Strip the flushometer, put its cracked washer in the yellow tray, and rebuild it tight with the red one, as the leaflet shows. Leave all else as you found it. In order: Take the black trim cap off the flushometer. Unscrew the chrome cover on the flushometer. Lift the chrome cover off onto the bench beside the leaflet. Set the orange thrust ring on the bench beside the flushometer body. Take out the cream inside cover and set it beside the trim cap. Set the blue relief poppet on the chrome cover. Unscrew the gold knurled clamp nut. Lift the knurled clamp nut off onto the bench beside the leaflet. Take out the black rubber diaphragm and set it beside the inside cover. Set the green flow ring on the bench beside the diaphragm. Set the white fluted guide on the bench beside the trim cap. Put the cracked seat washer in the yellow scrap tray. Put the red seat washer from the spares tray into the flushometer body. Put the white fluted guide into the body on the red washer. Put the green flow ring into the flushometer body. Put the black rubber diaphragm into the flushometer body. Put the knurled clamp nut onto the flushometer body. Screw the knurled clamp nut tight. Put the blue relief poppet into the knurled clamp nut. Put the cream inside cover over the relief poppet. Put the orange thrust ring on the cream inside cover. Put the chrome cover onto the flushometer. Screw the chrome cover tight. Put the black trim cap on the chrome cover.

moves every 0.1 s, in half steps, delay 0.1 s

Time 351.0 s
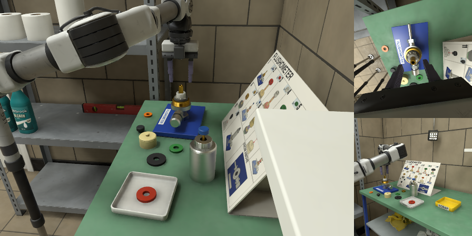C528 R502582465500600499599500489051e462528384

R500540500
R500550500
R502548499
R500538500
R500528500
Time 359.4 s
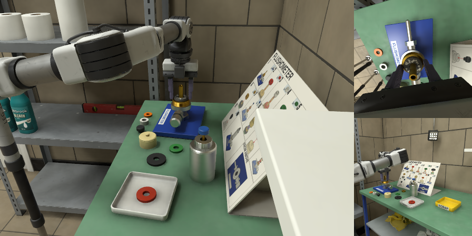C528 R502597465500600500599500490053e464536382

R500500500500500500497
hold
R500500500500500500497
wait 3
R500478500
R500452500
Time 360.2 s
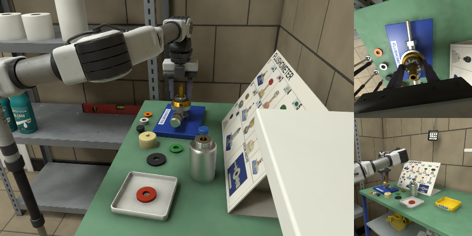C528 R502597465500600500599500490047e464536382

R500436500
R500436496
R500444472
R501456443
R501472417
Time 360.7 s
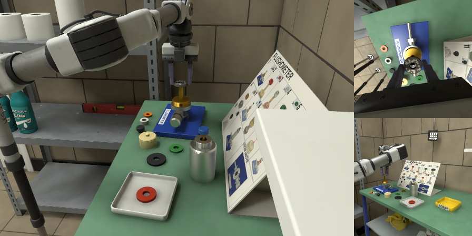C528 R502582463500600500599500490047e462529381

R503484400
R505490392
R504494390
R502498391
R502502391
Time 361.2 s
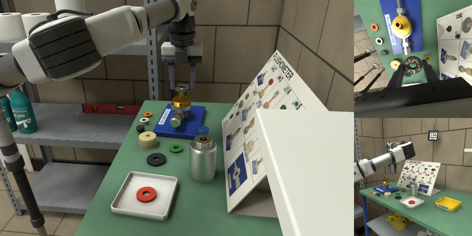C528 R504578437500600500599500490047e453527361

R504504390
R505506392
R503506393
R503508393
R503510393497502499500
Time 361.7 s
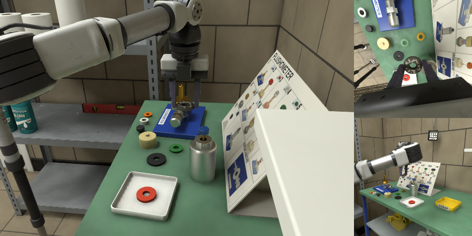C528 R505579407500600500599500490047e441530343

R505512392
R505514392
R503516393
R503516393
R503518393
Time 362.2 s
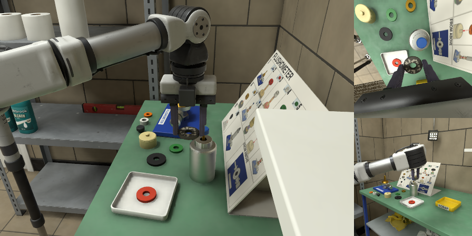C528 R506582378500600500599500489047e428534332

R503520393
R504524395
R504528395
R504530395
R503534397
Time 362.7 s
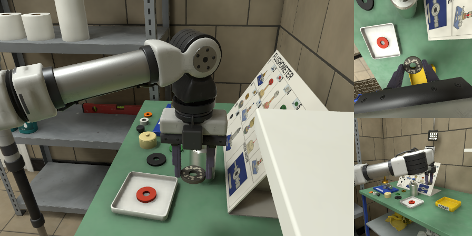C528 R507588350500600500599500489047e420539325

R503542400
R504552406
R505560415
R503560440
R501556467
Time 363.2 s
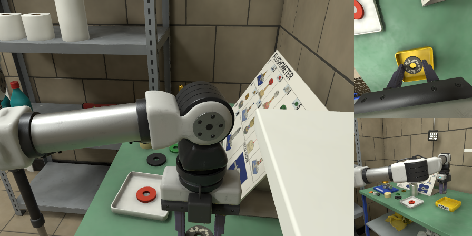C528 R508601324500600500599500489047e417546322

R501538486
R500520496
R500506500
hold
hold
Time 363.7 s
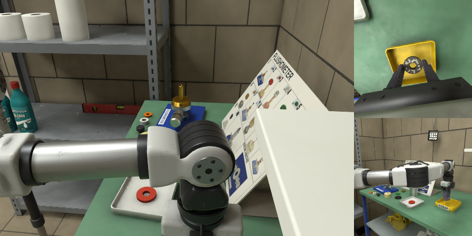C528 R508610319500600500599500489047e417551322

R497512514
R492524526
R492536521
R496538509
R498530501
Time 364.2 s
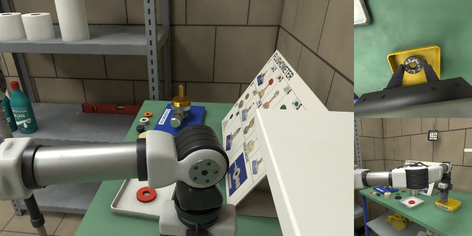C528 R507614323500600500599500489047e416553321

R500518500
R500508500
hold
hold
R500500500500500500511
hold
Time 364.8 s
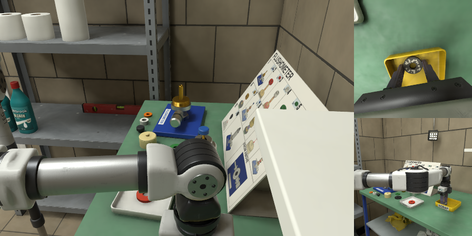C528 R506619323500600500599500489047e416555321

hold
hold
hold
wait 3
R500474500
R498448504500500500510
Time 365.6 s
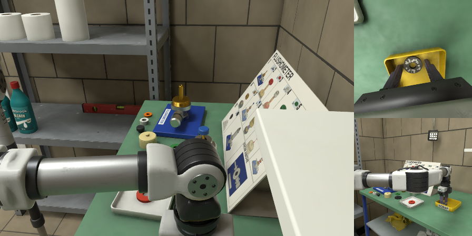C528 R506619323500600500599500489058e416555321

R488444523
R476458545
R465472566
R456480583
R452488590
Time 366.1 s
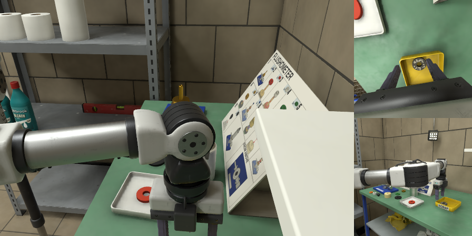C528 R502607332500600499599500489068e412548320

R451494593e477496493
R452498590e485502495
R452502590
R452508590
R454514586
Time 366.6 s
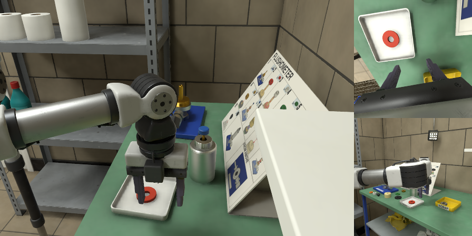C528 R489605356501600499599499489068e406547318

R465522566
R479526543
R490522522
R497514507
R500508500
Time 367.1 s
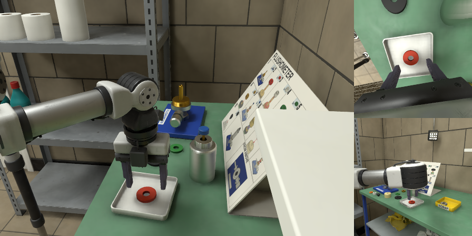C528 R481610371500600499599500489068e407548318

hold
hold
hold
hold
R497518507500500500497
R494536513
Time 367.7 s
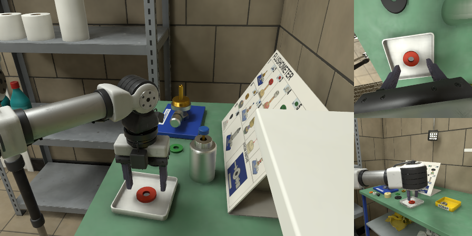C528 R481612371500600499599500489068e407549318

R496538509
R499528503
R500514500500500500497
R500504500
R500500500500500500497
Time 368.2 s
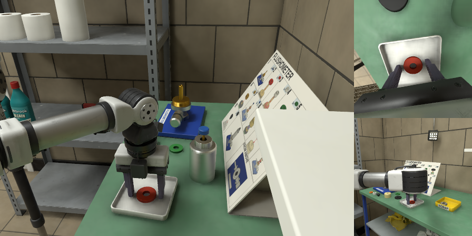C528 R480619373500600499599500489062e408552318

hold
R500500500500500500497
hold
R500500500500500500497
hold
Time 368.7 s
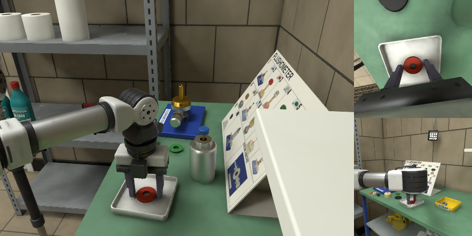C528 R480619373500600499599500489053e408552318

R500500500500500500497
hold
R500500500500500500497
hold
R500500500500500500497
